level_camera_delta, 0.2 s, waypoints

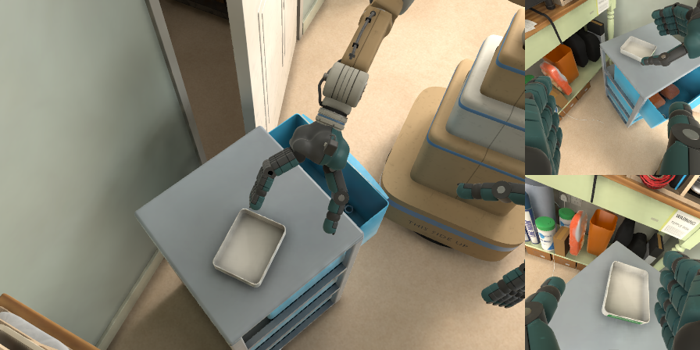R 21 939 405, -40 52 -75, -92 -29 28, 137, tips 0 -83 180, 43 80 184, 14 80 184, -14 80 184, -43 80 184. L 342 818 286, -77 64 -9, -12 -1 99, 156, tips 0 97 180, 43 -93 183, 14 -93 183, -14 -93 183, -43 -93 183. Camera 1087, -4 89 46, 100 5 0

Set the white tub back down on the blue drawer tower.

done
